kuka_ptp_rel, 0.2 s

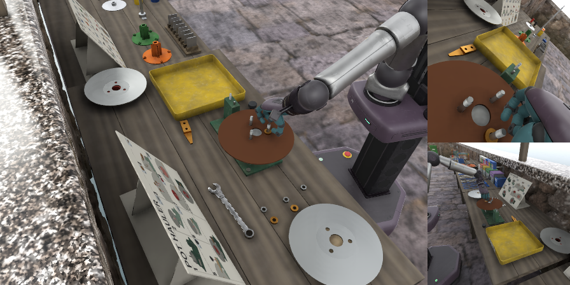R joints -45 34 -25 81 -26 70 100, 570 138 906, 0 -2 -100, 40 -92 2, 20, tips 17 22 106, 17 72 107, 6 44 74, -10 40 66, -21 39 60. Torso joints 536. Base. Camera 916 858 1674, -16 -66 -73, -98 22 1

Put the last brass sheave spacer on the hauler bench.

PTP_REL {A1 -0.06, A2 0.77, A3 0.04, A4 0.62, A5 0.07, A6 -1.10, A7 0.75}
GRIP(20.3)
